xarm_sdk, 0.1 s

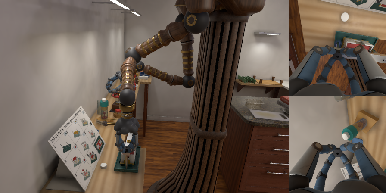R 613 -121 1189, 76 18 -62, -43 86 -28, 28, tips 0 -23 179, 24 0 178, 0 24 178, -24 0 178. L 408 433 1043, 0 0 -100, 81 -59 0, 28, tips 0 24 178, 24 0 178, 1 -24 177, -24 0 177. Base. Camera 294 1374 1659, 3 -94 -33, -100 -5 4
right.set_servo_cartesian([612.9, -120.7, 1189.4, -155.4, 46.9, -134.7])
right.set_gripper_position(122)
right.move_thumb(0.0, -23.2, 178.6)
right.move_index(23.6, -0.2, 178.2)
right.move_middle(0.0, 24.4, 177.5)
right.move_ring(-24.3, -0.3, 177.6)
left.set_servo_cartesian([408.0, 432.8, 1042.9, -179.8, 0.0, 53.9])
left.set_gripper_position(120)
left.move_thumb(0.0, 23.7, 177.6)
left.move_index(23.7, 0.2, 177.7)
left.move_middle(0.9, -23.5, 177.3)
left.move_ring(-23.5, -0.5, 177.2)
base.move(0.0, 0.0, 0.0)

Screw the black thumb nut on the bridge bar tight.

right.set_servo_cartesian([613.0, -120.8, 1189.3, -155.4, 47.0, -134.7])
right.set_gripper_position(56)
right.move_thumb(1.0, -17.0, 175.8)
right.move_index(15.5, 0.0, 174.7)
right.move_middle(-0.6, 12.6, 171.7)
right.move_ring(-15.4, 0.8, 173.6)
left.set_servo_cartesian([407.3, 432.0, 1044.2, -179.8, 0.0, 28.4])
left.set_gripper_position(55)
left.move_thumb(0.0, 11.9, 171.0)
left.move_index(4.0, 0.1, 166.5)
left.move_middle(0.1, -5.3, 167.1)
left.move_ring(-5.6, 1.5, 167.2)
base.move(0.0, -0.2, 0.0)
